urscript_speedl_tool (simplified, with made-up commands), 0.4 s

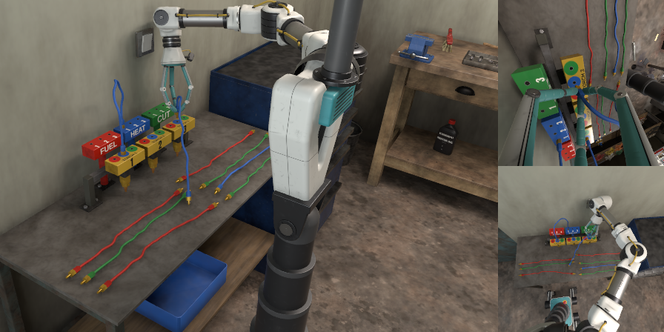R -185 730 1498, 12 93 -33, 32 -36 -88, 7, tips 0 -13 196, 8 4 198, -7 4 198. Base. Camera 929, 4 53 85, 100 -8 0

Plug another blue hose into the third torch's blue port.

speedl(in_tool([0.004, -0.010, 0.011, 0.00, 0.00, 0.00]), a=5)
rq_move(186)
set_thumb([0.000, 0.000, 0.000])
set_index([0.000, 0.000, 0.000])
set_middle([0.000, 0.000, 0.000])
set_base([0.000, 0.000, 0.000])
